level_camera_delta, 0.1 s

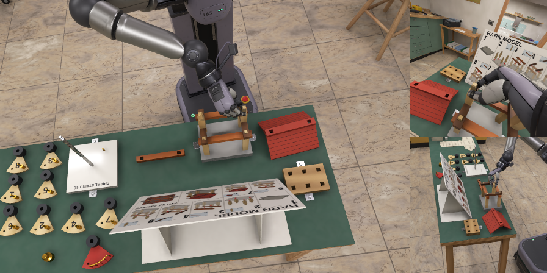R 33 775 448, 56 83 1, 9 -5 -99, 0, tips 15 30 104, 13 47 105, 6 38 53, -8 37 47. Base. Camera 958, -8 90 43, 100 9 0

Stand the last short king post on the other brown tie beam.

R499526501503501502500t498509497i501490496m500500500r500500500
